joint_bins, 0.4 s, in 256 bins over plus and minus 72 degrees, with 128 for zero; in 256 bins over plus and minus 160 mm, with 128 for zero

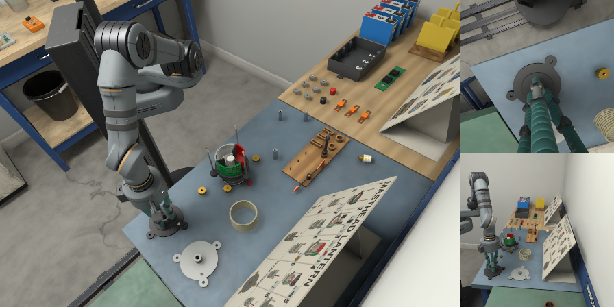R joints 38 79 42 106 -10 36 88, 9 -427 865, -1 0 -100, 56 83 0, 25. Torso joints 775. Base. Camera 193 -894 1667, 6 62 -78, 96 -25 -12

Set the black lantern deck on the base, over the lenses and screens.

132 124 109 127 123 152 127 38 128 128 128 128
